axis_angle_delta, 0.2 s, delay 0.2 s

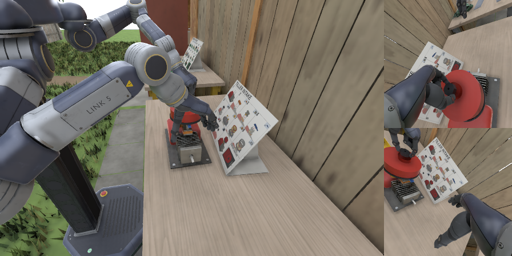R 464 -290 320, 0 1 -100, 91 42 0, 96, tips 15 -12 123, 21 106 124, 4 107 126, -13 107 122, -28 105 102. L 502 13 281, 1 1 -100, -72 70 0, 15, tips 16 -27 124, 15 -70 125, 7 -44 65, -10 -41 57, -22 -41 52. Base. Camera 380 -688 606, 18 81 -56, 98 -20 1

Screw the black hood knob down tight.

right position: 0.0 0.1 0.0; thumb: 0.1 0.0 0.0; index: 0.0 0.0 0.1; middle: 0.0 0.1 -0.1; ring: 0.0 0.0 0.0; little: 0.0 0.0 0.0
left position: -0.1 -0.1 0.1; rotation: -0.10 0.05 -0.99 5.4; gripper: 0.1; thumb: -0.1 -1.0 -0.3; index: 0.2 1.5 -0.4; middle: 0.0 -0.1 -0.2; ring: 0.0 -0.2 -0.1; little: 0.0 -0.1 -0.1
base: 0.0 0.0 0.0
